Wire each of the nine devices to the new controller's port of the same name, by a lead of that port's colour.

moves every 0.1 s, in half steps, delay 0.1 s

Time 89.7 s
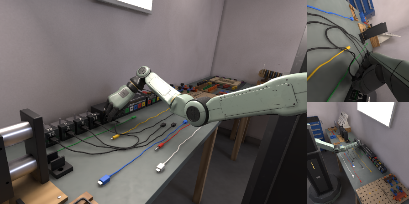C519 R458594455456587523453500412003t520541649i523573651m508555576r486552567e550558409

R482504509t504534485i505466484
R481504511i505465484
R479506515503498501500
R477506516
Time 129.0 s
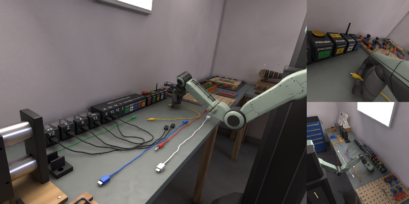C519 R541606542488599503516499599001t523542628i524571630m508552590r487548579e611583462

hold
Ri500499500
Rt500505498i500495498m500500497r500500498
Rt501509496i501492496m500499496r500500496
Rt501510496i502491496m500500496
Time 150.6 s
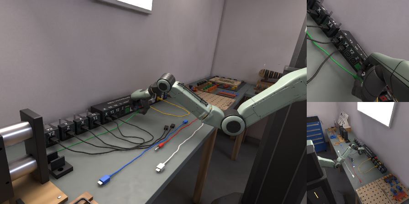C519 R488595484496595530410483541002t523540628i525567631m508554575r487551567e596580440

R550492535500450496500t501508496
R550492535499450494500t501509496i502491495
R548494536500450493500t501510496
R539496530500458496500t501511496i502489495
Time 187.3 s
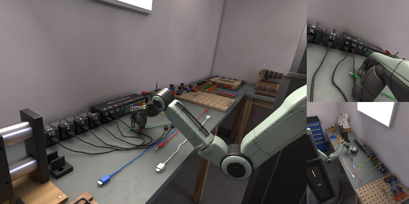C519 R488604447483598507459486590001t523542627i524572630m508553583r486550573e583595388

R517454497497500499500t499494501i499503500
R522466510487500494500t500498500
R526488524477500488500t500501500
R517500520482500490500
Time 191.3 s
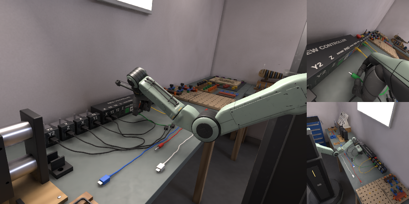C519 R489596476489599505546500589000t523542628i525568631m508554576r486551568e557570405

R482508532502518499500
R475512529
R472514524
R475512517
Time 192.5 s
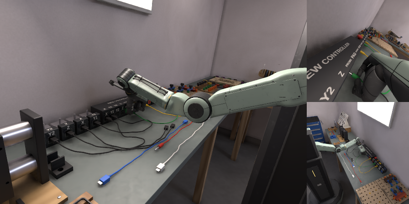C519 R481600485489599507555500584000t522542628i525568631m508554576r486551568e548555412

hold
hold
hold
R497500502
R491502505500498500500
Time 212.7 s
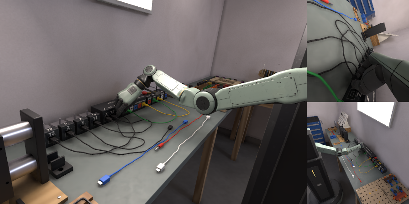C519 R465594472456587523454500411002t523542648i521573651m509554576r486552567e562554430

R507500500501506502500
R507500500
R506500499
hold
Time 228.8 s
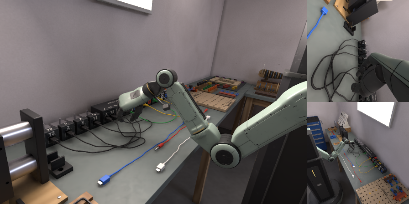C519 R479585433485587548404499471013t520533649i520579650m508552589r487549580e575589392

R508500402501546497500
R507500407500542500500
R507498423500534500500
R505496443500526500500
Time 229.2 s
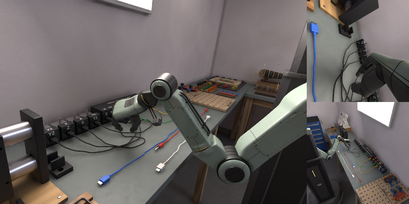C519 R482585411502587550400499505013t520533649i520579650m508552589r487549580e573591376

R501498471499514498500
hold
R500502500
R500500500500500500500
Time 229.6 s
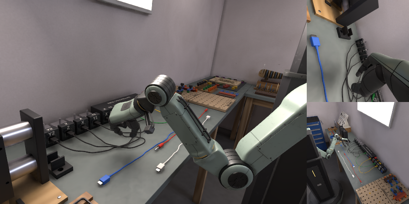C519 R482585404509587549402500518013t520533649i520579650m508552589r487549580e571590371

hold
R500500500
B496500500
B490500500
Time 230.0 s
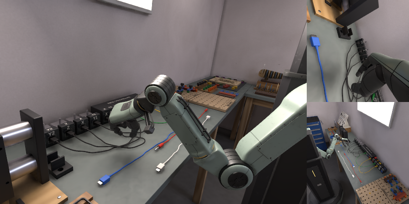C519 R482585404509587549402500518013t520533649i520579650m508552589r487549580e571590371

B482500500
B475500500
B469500501
B463500501
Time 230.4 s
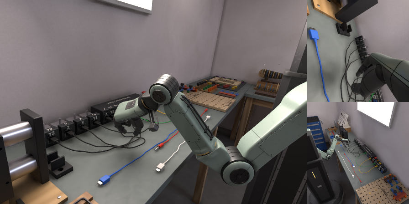C519 R486585409509587549402500518013t520533649i520579650m508552589r487549580e576590377

B457500501
B452500501
B447500502
B444500502
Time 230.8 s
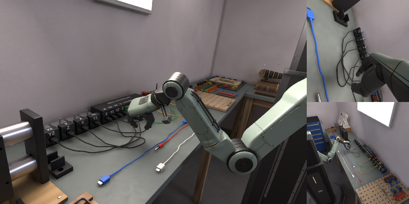C519 R497585424509587549402500517013t520533649i520579650m508552589r487549580e586590393

B441500502
B439500501
B438500502
B438500502
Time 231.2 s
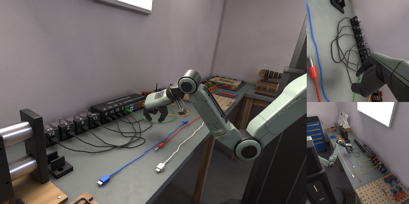C519 R512585445508587549401500517013t520533649i520579650m508552589r487549580e601590414

B439500502
B440500501
B442500501
B445500502
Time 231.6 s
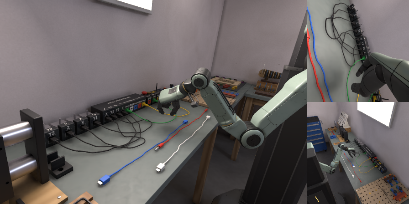C519 R527585467508587549401500516013t520533649i520579650m508552589r487549580e616590436

B449500502
B454500501
B459500501
B465500501
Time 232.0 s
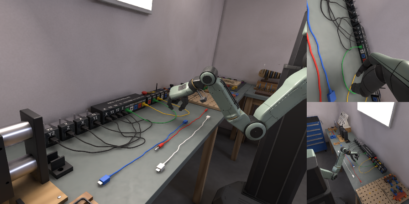C519 R540585486508587549401500516013t520533649i520579650m508552589r487549580e629590455

B471500501
B478500501
B485500500
B492500500
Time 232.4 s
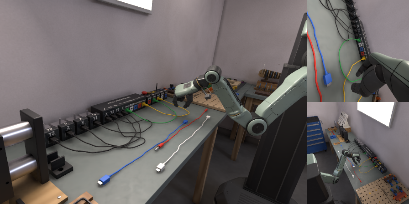C519 R547585497508587549401500516013t520533649i520579650m508552589r487549580e637590466

hold
hold
hold
hold
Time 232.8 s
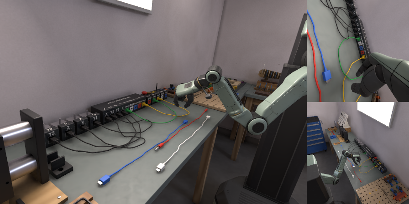C519 R548585498508587549401500516013t520533649i520579650m508552589r487549580e638590468

hold
R503506475500514500500
R504514446500528500500
R505516424500540500500
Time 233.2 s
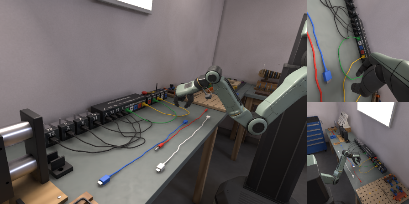C519 R548585496510587549402500520013t520533649i520579650m508552589r487549580e637590466

R506516414500548500500
R506522429502540499500
R504528453502526499500
R503518477500512500500
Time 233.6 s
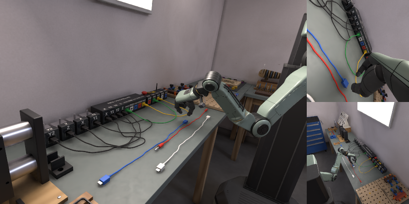C519 R550590479524587544413500549013t520533649i520579650m508552589r487549580e634587455

hold
hold
hold
hold
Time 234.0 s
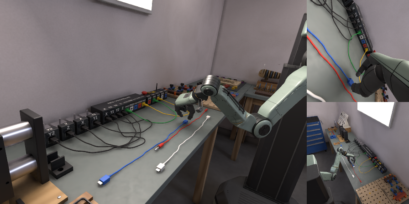C519 R551592476526587542416499554013t520533649i520579650m508552589r487549580e634587454

hold
R499502498
hold
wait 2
R503510512497500495500
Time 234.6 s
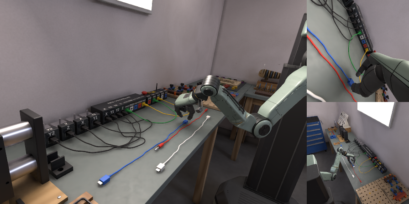C519 R550592476527587542416500554013t520533649i520579650m508552589r487549580e634587454

R505522523494500490500
R504526521495500491500
R501526513497500495500
R501524506
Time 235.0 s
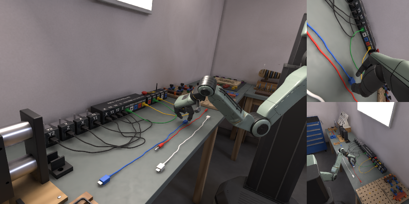C519 R551596479531586540416506553013t520533649i520579650m508552589r487549580e633587456

R501520502
R500512500
hold
hold
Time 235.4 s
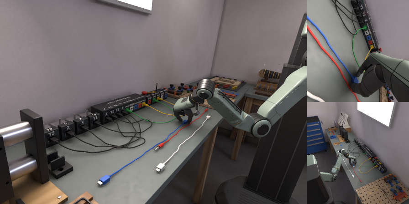C519 R551600480531586539416506554013t520533649i520578650m508552589r487549580e635588457

Rt500504500i501497500
Rt500505500i501496500
Rt500505500
Rt500505500i501495500
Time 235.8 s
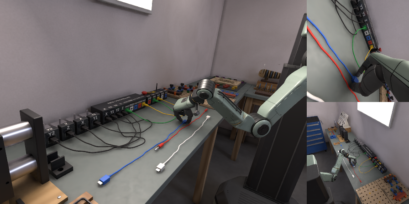C519 R551600480531586540416506554009t520536649i520577650m508552589r487549580e635588457

Rt500505500i501494500
Rt500505500i501494500
Rt500504499i501494499
Rt501511496i502486495m500500497r500500497
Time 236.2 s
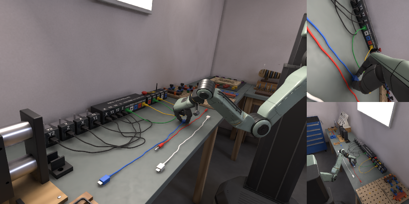C519 R551600480531586540416506553004t520541649i520576651m508552589r487549580e635588457

Rt502519493i504479492m500499496
Rt502521492i504477491m500500496r500500496
Rm500500496r500500497
Rm500500496r500500497
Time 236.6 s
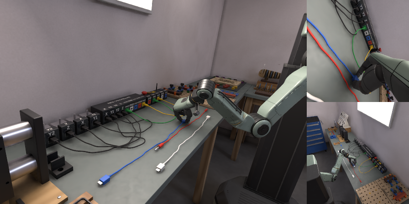C519 R551600480531586540416506553002t520542648i521574650m508552586r487549576e635588457

Rm500500496r500500497
Rm500500496r500501497
Rm500500496r500501497
R503494498
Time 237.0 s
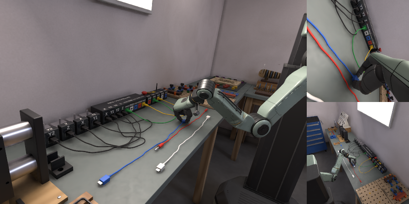C519 R551600480531586540416506553002t519543648i521574650m508552580r487549572e635588457

R503470498m500501497r500501497
R501450513498496501500t502517495i503481494r500501497
R502448541500490504500t502511497i502487496m500501498
R500462570504482507500t502508498i502489497m500501499r500501499
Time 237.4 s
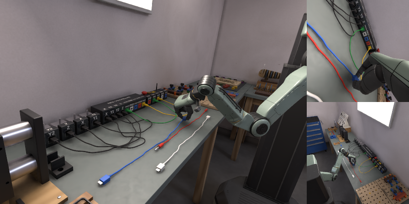C519 R551594481531587540415506552002t519542648i521574650m509553577r487551568e633587457

R500476589505476509500t502510497
R499486594504468507500t501513496i502486496
R499494594502460503500t501515495i502484495
R499498594501454502500t502517494i503482494
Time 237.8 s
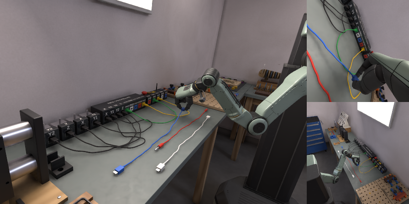C519 R551588500518587546407500536004t520541649i521574650m509554575r487552567e637590466

R501500593500450500500t502519493i503480493
R500500592500450500500t503521493i504478492
R500500592500452500500
R501500593498452501500
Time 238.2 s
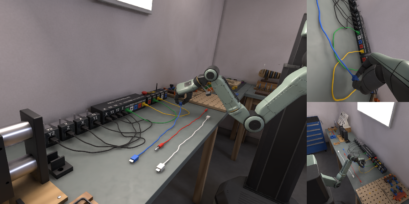C519 R550587520500587550400501499003t520542648i521574650m509554575r487552567e642592480

R500500596498450501500
R499502594501450502500
R500502592501452502500
R499504583498452501500
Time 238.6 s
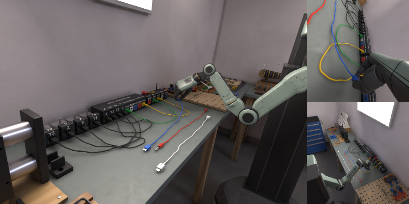C519 R549588541481587547407500462003t520542648i522574650m509554575r487552567e644589496

R500504573498450501500
R500506566500450500500
R498506562500452500500
R497506556500454500500
